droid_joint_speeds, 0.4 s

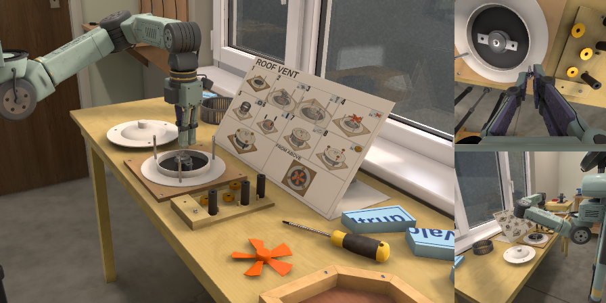R joints -18 110 80 106 68 93 -103, 584 -291 134, 0 0 -100, 21 -98 0, 9. Torso joints 580. Base. Camera 134 -1264 568, 46 79 -40, 86 -50 1

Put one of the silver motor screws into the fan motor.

[-0.25, -0.16, 0.12, 0.13, 0.18, -0.11, -1.07, 1.00, 0.000, 0.000, 0.000, 0.000]
